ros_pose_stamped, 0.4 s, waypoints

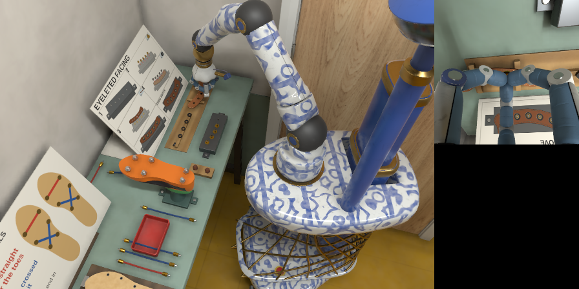R 337 -399 57, 2 -1 -100, 83 56 1, 2, tips 0 -8 132, 8 5 132, -9 5 133. Base. Camera 328 662 1178, -1 -58 -81, -100 7 -3
pose: {position: {x: 0.3366, y: -0.3988, z: 0.0565}, orientation: {x: 0.468, y: 0.884, z: -0.002, w: 0.012}}
gripper: {position: 0.0025}
thumb: {thumb_x: 0.0000, thumb_y: -0.0083, thumb_z: 0.1321}
index: {index_x: 0.0080, index_y: 0.0048, index_z: 0.1323}
middle: {middle_x: -0.0088, middle_y: 0.0048, middle_z: 0.1328}
base: {forward: 0.0000, left: 0.0000, turn_left: 0.000}

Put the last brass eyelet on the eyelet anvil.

pose: {position: {x: 0.3156, y: -0.3088, z: 0.0624}, orientation: {x: 0.367, y: 0.930, z: -0.002, w: 0.004}}
gripper: {position: 0.0000}
thumb: {thumb_x: 0.0000, thumb_y: -0.0043, thumb_z: 0.1294}
index: {index_x: 0.0029, index_y: 0.0020, index_z: 0.1287}
middle: {middle_x: -0.0041, middle_y: 0.0023, middle_z: 0.1296}
